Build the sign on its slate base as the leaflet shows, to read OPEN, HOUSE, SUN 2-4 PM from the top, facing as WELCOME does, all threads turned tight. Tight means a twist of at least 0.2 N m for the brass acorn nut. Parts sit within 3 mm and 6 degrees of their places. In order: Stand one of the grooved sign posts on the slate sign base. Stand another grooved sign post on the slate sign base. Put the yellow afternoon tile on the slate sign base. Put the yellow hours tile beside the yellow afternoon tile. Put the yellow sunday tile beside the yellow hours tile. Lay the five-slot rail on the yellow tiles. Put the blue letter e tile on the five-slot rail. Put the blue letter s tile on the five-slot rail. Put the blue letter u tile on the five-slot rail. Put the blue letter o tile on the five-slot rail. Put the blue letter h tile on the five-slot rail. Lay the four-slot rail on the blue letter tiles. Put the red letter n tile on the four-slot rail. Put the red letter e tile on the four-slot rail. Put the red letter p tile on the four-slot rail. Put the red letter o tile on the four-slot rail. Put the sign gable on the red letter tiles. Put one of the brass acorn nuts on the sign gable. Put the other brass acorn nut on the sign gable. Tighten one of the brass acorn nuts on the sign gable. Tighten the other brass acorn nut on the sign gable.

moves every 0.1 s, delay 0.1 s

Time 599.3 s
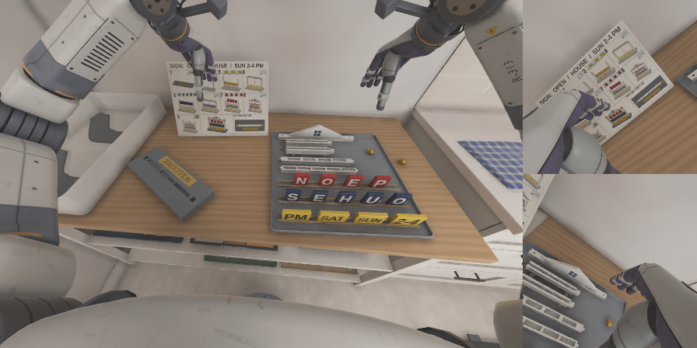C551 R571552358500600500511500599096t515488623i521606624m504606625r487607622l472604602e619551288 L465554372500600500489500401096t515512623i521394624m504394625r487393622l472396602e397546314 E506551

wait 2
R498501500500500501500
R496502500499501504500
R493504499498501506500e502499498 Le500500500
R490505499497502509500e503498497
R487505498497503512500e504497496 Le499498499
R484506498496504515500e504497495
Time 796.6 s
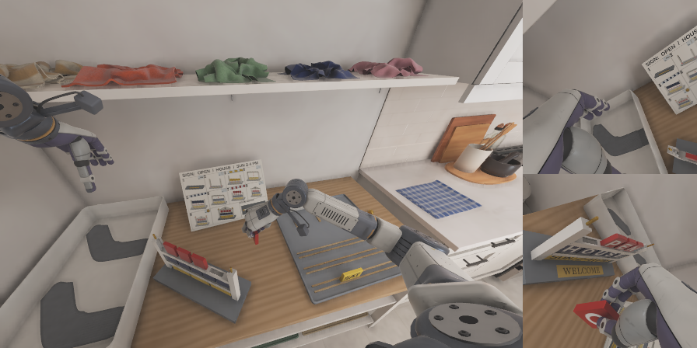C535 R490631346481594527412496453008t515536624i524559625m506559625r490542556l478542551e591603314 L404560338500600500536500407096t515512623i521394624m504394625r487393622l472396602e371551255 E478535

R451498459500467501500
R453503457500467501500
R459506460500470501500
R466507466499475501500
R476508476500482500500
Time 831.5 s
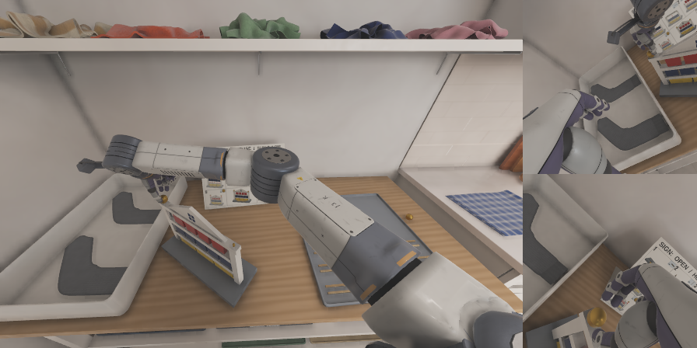C535 R421595361500600500478500598038t515520625i524573625m506572625r490540566l478539559e510554329 L386554283500600500511500401096t515512623i521394624m504394625r487393622l472396602e362555198 E478535

R545493518500478500500e561498527
R556495522500472500500 Le501498497
R561501524500468500500
R562506524500466500500
R561514523500467500500
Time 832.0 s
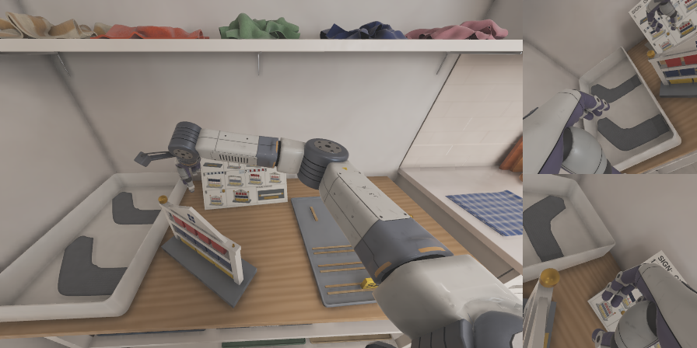C535 R443594370500600501442499581038t515520625i524573625m506572625r490540566l479539560e536555338 L386555283500600500511500401096t515512623i521394624m504394625r487393622l472396602e362555197 E478535

R559518523500470500500
R558523522499473500500
R558525520500477500500
R559526518500480500500
R559525516500483500500e543512488
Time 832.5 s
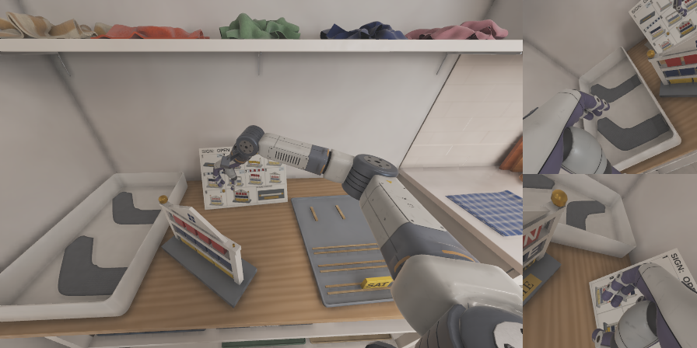C535 R475605380499600501410499544038t515520625i524573625m506572625r490540566l479539560e571567336 L386555283500600500511500401096t515512623i521394624m504394625r487393622l472396602e362555197 E478535

R560525516500486499500
R560524515500489499500
R561523514500491500500
R562522513500493500500
R562521512500494500500
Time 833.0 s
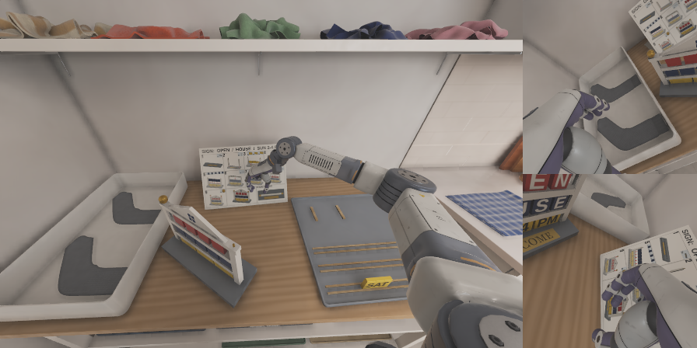C535 R501615387499600500404499528038t515520625i524573625m506572625r490540566l479539560e586571331 L386555283500600500511500401096t515512623i521394624m504394625r487393622l472396602e362555197 E478535

R563519512500496500500e528502484
R563519511500497500500
R563519511500498499500
R563519511500498499500
R563519511
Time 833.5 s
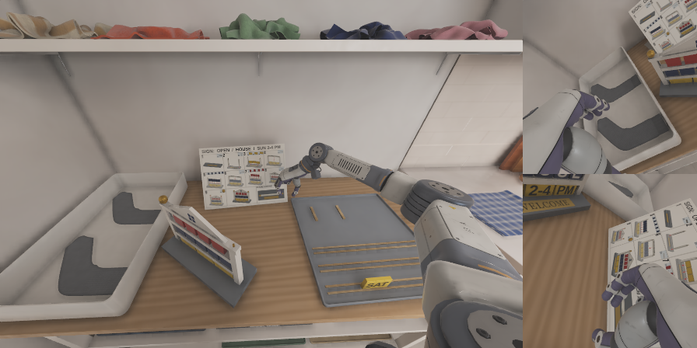C535 R532625392500600500403500522038t515520625i524573625m506572625r490540566l479539560e600573322 L386555283500600500511500401096t515512623i521394624m504394625r487393622l472396602e362555197 E478535

R563520510500499500500
R563521510500499500500
R561520510e505502496
R556519510
R548517508
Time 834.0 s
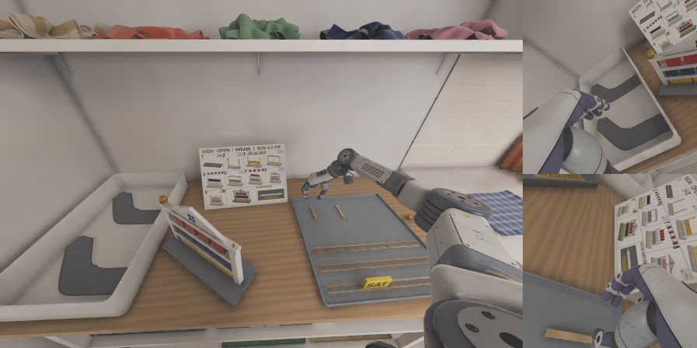C535 R562634397499600500402499521038t515520625i524573625m506572625r490540566l479539560e605576317 L386555283500600500511500401096t515512623i521394624m504394625r487393622l472396602e362555197 E478535

R535514505
R520508503
R509504502
hold
R500500500
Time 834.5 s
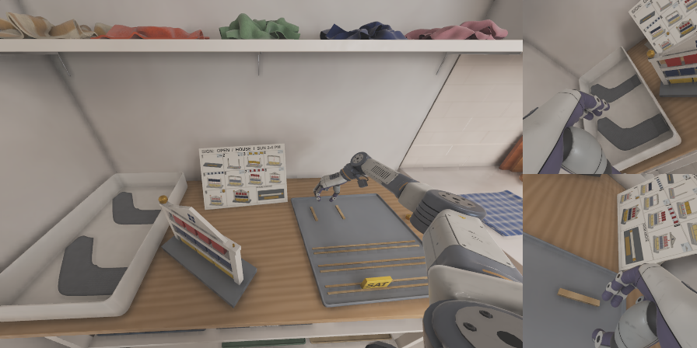C535 R575639399499600500402499521038t515520625i524573625m506572625r490540566l479539560e604577318 L386555283500600500511500401096t515512623i521394624m504394625r487393622l472396602e362555197 E478535

hold
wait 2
B499497495
B497489481
B493479462
B490472449
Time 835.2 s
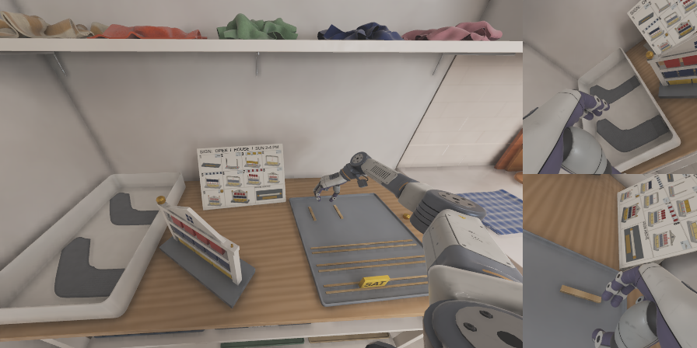C535 R575639399500600501402500521038t515520625i524573625m506572625r490540566l479539560e606577318 L386555283500600500511500401096t515512623i521394624m504394625r487393622l472396602e364555198 E478535

B491470446
B494474455
B497484473
L492503498500500499500
Rm500501500
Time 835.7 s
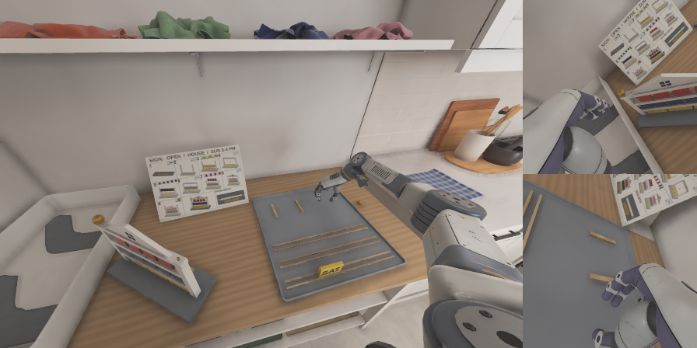C535 R574640398499600500402499521038t515520625i524573625m506572625r490540566l479539560e602577317 L386554283499600500511500401096t515512623i521394624m504394625r487393622l472396602e360555197 E478535

hold
hold
hold
hold
hold
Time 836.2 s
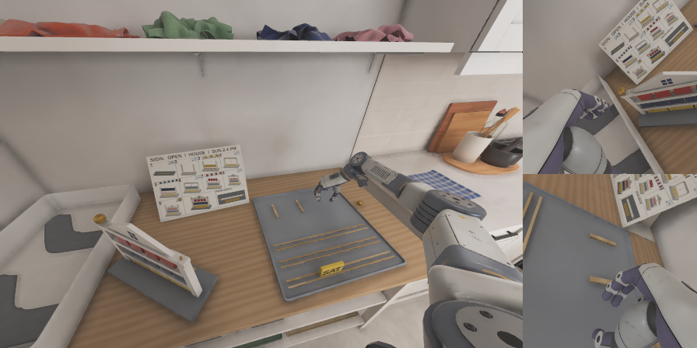C535 R575639399500600500402499521038t515520625i524573625m506573625r490540566l479539560e604577318 L386555283500600500510500401096t515512623i521394624m504394625r487393622l472396602e362555197 E478535

hold
hold
hold
hold
R503500499500505500500t500503500i500499500m500499500
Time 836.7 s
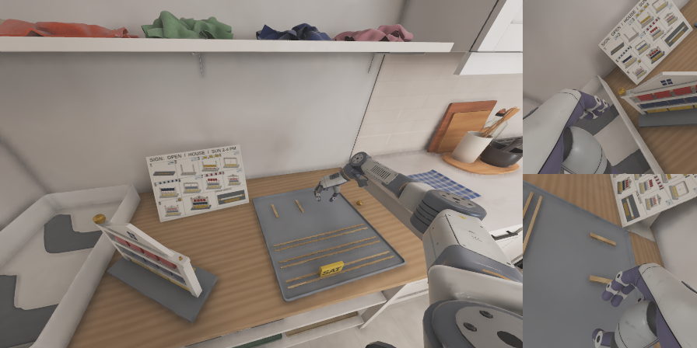C535 R575639399500600500402499521038t515520625i524573625m506573625r490540566l479539560e604577318 L386555283500600500510500401096t515512623i521394624m504394625r487393622l472396602e362555197 E478535

R505498497500511500500t500508499i500497500m500497500r500500498l500500498
R510496493500520500500t500503500i500499500m500499500r500499500l500500499
R515496491500527500500t500506499i500497500m500497500r500500499
R522497487500533500500t500497500i500499500m500499500r500500501l500500501
R524499485500535501500
